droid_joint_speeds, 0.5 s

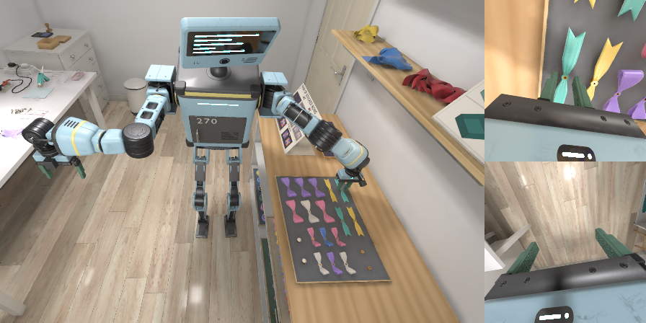R joints 108 -2 85 98 91 95 84, 376 -580 227, 0 0 -100, 0 100 0, 110. L joints 114 24 125 91 -94 -54 67, 273 650 34, 0 0 -100, -1 -100 0, 30. Torso joints 460. Base. Camera 1056 5 969, -72 10 -69, 6 100 8

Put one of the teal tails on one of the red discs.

[0.00, 0.00, 0.00, 0.00, 0.00, 0.00, 0.00, 0.00, -0.01, 0.03, 0.04, -0.03, -0.02, 0.03, 0.01, 1.00, 0.001, 0.000, 0.000, 0.000]
